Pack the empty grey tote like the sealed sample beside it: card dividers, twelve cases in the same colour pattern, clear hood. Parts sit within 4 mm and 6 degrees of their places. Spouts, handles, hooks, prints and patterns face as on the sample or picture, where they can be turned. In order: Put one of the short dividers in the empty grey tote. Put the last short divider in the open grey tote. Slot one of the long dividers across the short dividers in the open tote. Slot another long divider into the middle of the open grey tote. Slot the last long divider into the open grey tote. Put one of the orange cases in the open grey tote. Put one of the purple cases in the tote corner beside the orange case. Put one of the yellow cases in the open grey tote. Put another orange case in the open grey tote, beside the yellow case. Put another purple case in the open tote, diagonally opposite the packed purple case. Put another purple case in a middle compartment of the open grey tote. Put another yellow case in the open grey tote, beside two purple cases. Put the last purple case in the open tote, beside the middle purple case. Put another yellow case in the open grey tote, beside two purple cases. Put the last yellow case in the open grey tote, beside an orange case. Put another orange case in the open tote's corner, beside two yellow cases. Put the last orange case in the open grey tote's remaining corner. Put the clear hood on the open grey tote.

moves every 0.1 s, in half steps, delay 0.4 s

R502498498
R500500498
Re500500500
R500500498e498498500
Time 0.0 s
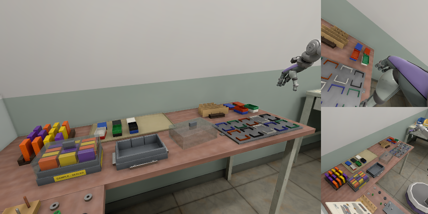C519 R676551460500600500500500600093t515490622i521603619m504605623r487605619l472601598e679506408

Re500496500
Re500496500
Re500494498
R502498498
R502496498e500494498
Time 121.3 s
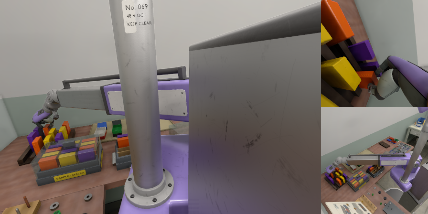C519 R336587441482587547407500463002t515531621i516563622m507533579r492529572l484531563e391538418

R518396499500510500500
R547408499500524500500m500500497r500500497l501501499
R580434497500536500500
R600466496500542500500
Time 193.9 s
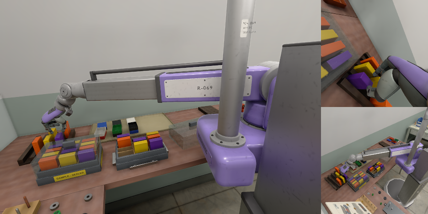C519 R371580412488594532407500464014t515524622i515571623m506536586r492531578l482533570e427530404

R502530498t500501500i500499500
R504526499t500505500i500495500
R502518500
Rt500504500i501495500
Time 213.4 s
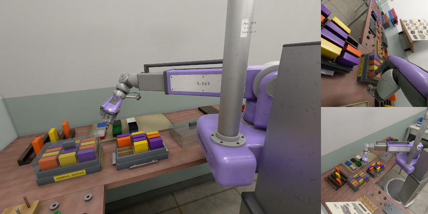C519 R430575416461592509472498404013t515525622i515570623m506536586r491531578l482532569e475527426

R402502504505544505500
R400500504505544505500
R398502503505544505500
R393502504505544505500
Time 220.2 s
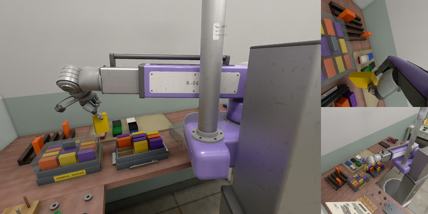C519 R436559399540587528443500582002t515530622i516563622m507532570r492528565l483531556e461515364

R534568490498516498500
R513558496498506498500
hold
R502508500
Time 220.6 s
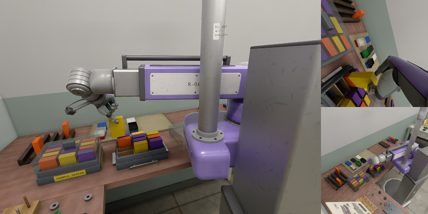C519 R454563393546587517467499594002t515530622i516563622m507532570r492528565l483531556e469520361

hold
hold
R503510496506502501500
R503520493514504503500
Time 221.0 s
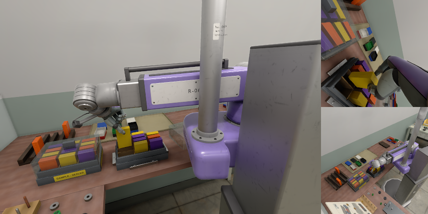C519 R457572392548587514471500596002t515530622i516563622m507532570r492528565l483531556e469526361

R503520493512504502500
R503510496
R502510500t502514496r500501498
R502518500t502512496i501492498
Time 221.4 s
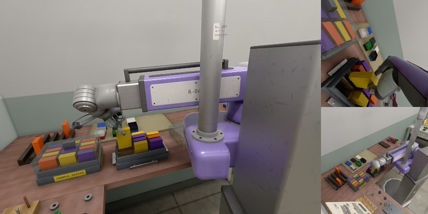C519 R457574391547586517472496596002t515530622i516563622m507532570r492528565l483531556e469528359

R502530500t502511497i501493499
R502538500t502509497i501493499
R502540502t501511497i501490498
R502536502i501489498
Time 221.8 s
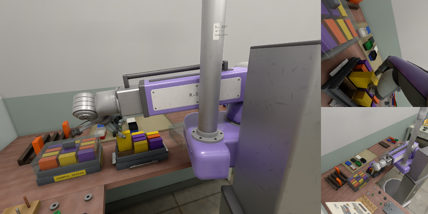C519 R457577390547586519473494596002t515531622i516563622m507532570r492528564l483531556e469531358

R501530504498500500500i501490498
R501524504t501509498i501494499
R501516504t500503499i500498500r500500499
R502510500t500500499i500501500r500499500
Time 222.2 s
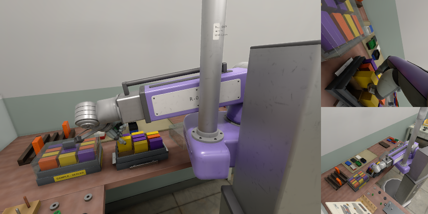C519 R457585390547586519473494596002t516531622i516563622m507532570r492529564l483531556e469537358

R502504498i500501500r499500500
R503500494498500500500t501500500i500501500r500501500
R503498493t501499500i500501500r500501500
R506498491t500497500i499503500
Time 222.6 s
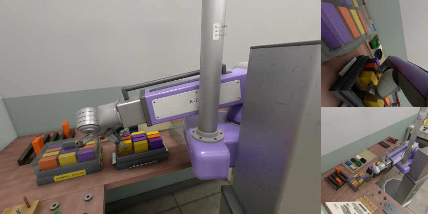C519 R457588391548586518473495596003t515530622i515564622m507532570r492528564l483531556e469540358

Rt500494500i500507500m500500503r500500503l500500503
Rt500495500i500507500m500501507l500500505
Rt500497500i500504500m500500509r499501509l500501510
Ri500501500m499503510l500500506
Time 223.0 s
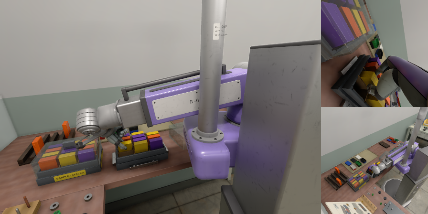C519 R457589389548586517473495596006t516528622i515566623m507532570r492529565l483531557e469540357

Ri500499500r499501506
R502486500m500501503r500501503l500501502
R502464500500498500500m500501503r500501503l500501502
R491446506500492500500t500501500i500499500m500501503l500501505
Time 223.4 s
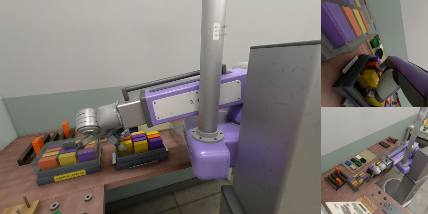C519 R457589389548586517473495596014t516524622i515572623m507533580r492530573l483531565e469540357

R472436517500482500500r500501502
R449446531500472500500m500501502
R426466545500464500500
R413486553500460500500
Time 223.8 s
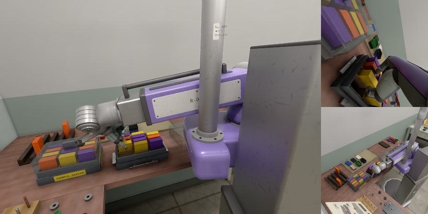C519 R457583389547586518471495596014t516524622i515571623m506535585r492531577l482532567e469536357

R408494556500458502500
R412498555500458502500
R417498552498458502500
R417500552500458500500
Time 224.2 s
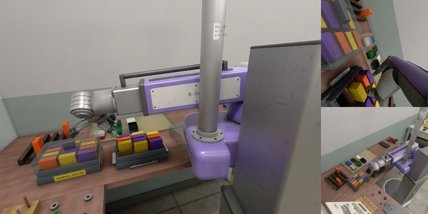C519 R444576396543586527452496588014t516524622i515571623m506536587r492531579l482532570e464530362

R419500552500458502500
R421500550500458502500
R424500549500456502500
R422500548500456502500
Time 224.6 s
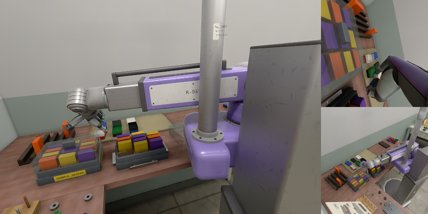C519 R427575407535586537430497572014t516524622i515571623m506536587r492532579l482532570e457529370

R422500548500458502500
R424498549500458500500
R421500550500458500500
R421500550498458500500
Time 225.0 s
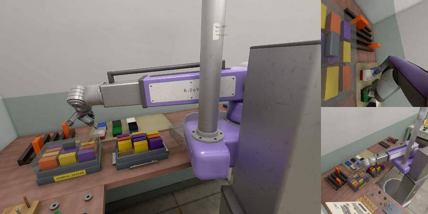C519 R409576417522586546412498547014t516524622i515571623m506536587r492532579l482532570e451529380

R421500550498458502500
R419500552498458502500
R419500554500458502500
R416500556500458502500
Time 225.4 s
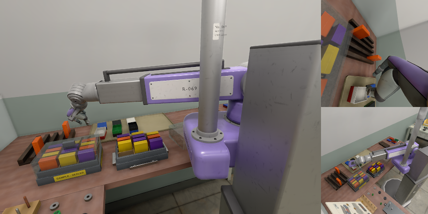C519 R396576425512586549403499525014t516524622i515571623m506536587r492532579l482532570e443529393

R412500557500458500500
R410500556500458500500
R412502557500460500500
R424510549498466502500
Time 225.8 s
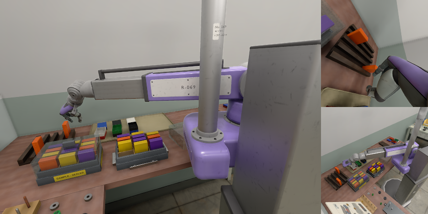C519 R377576437497586550400500494014t516524622i515571623m506536587r492532579l482532570e433529408

R440522540498472502500
R460524527500482502500
R483514513
hold
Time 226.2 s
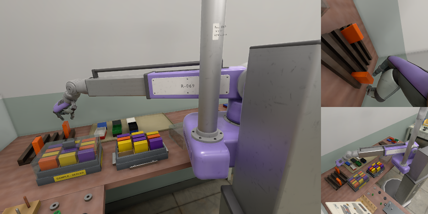C519 R362577445487587548404501473014t516524622i515571623m506536587r492532579l482532570e419529424

hold
hold
hold
hold
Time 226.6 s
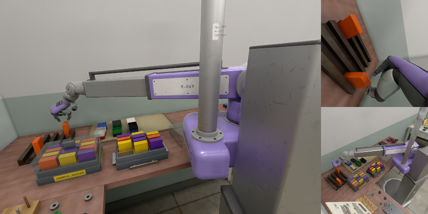C519 R357580449482586547406500465014t516524622i515571623m506536587r492532579l482532570e415533429

hold
R500498498
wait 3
R504510503500496500500
R503522505500494500500
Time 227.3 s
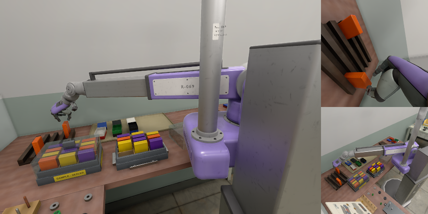C519 R357580449482587547406500465014t516524622i515571623m506536587r492532579l482532570e415533429

R503532505
R502532502t499501500i500495499
R502526500t499504500i500492499
R502518500i500494499
Rt500504500i500499500
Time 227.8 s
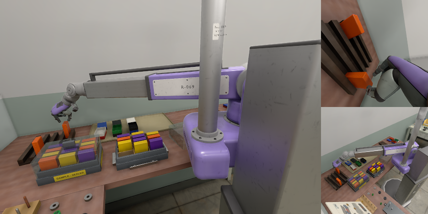C519 R357583449481587547407500463014t516524622i515571623m506536587r492532579l482532570e415536430

Rt500504500i500501500
Rt500504500
Rt500505500i500499500
Rt500502499i500501500r500500499
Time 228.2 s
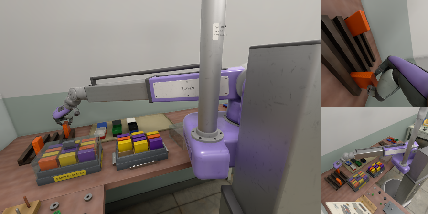C519 R357588449481587546407500463007t515528622i516564622m506536587r492532579l482532570e415540430

Rt501506498i501495499m500499497r500499497l500500499
Rt501509497i501489498m500498496r500499496l501499496
Rt501509497i501489498m500498496r500499496
Rt501509497m500498496r500499496l502499496
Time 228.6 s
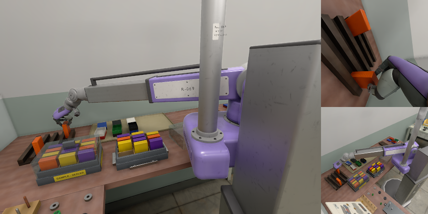C519 R357588449481587546407500463005t515531622i515566623m506536587r492532579l482532570e415540430

Rt501511497i501490498m500498496r500499496l501500496
Rm500499496r500499496l501500496
Rm500499496r500499496l501499496
R502492500m500499496r500499496l501500496
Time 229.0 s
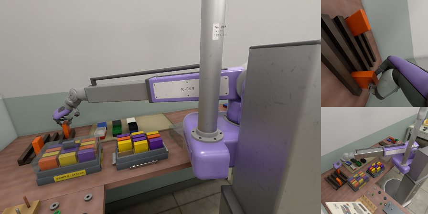C519 R357588449481587546407500463002t515532622i515565622m506534582r492530575l483531565e415540430

R502480500m500499496r500499496
R502462500m500499496r500499496l500500498
R502442498m500499496r500499496l500500498
R509424494500504500500
R523412484500516500500m500500497r500500497
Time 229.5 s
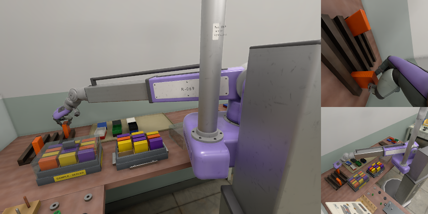C519 R357587449481587546407500463001t515532622i515565623m507532577r492529569l484530559e415539430

R547418468500528500500
R574438451500536500500
R593460438500540500500m500501498r500501498
R600474435500544500500
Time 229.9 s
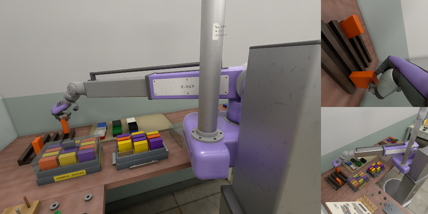C519 R358577449482587547407500464001t515532622i515565623m507531573r492528566l484531557e416528428

R597478437500544500500
R593480438500544498500
R593482440500544498500
R590482442500546498500
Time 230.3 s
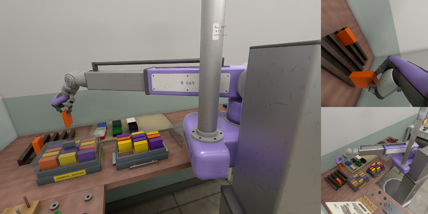C519 R372566439493587549401500487001t515532622i515565623m507532570r492528565l484531556e429520412

R588484443500546498500
R588486443500544498500
R588490443500544498500
R590490444500546498500
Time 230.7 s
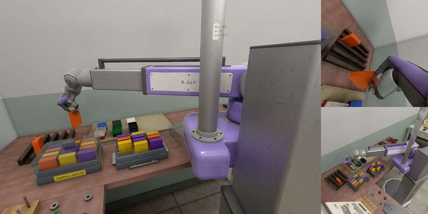C519 R390562428507587549401500516002t515532622i515565623m507533570r492529565l484531556e441517395

R588494443500546498500
R588496443500544498500
R590498444498544498500
R594498442498546498500
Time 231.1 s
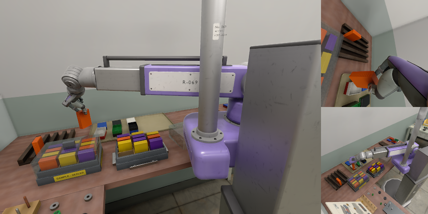C519 R407560417521587545410499544002t515532622i515565623m507533570r492529565l484531556e449515381

R594500442498546498500
R597502441498546498500
R601502440498544498500
R604504436498544498500
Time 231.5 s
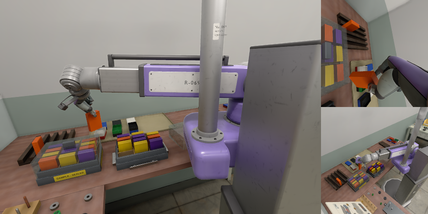C519 R424559406533587537426499568002t515532622i515565623m507533570r492529565l484531556e457515370

R599514437498542498500
R590536446498540498500
R569554460499530496500
R537568478499518496500
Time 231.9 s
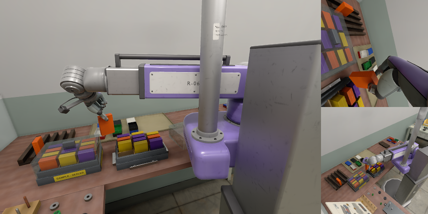C519 R445559393543587524452499588002t515532622i515565623m507533570r492529565l484531556e466515360

R514560492
R502536500
hold
R502500500
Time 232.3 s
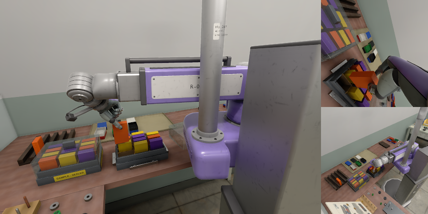C519 R458566384547587515470500595002t515532622i515565623m507533570r492529565l484531556e472523355

hold
hold
R503506494509498504500
R503508493511498504500
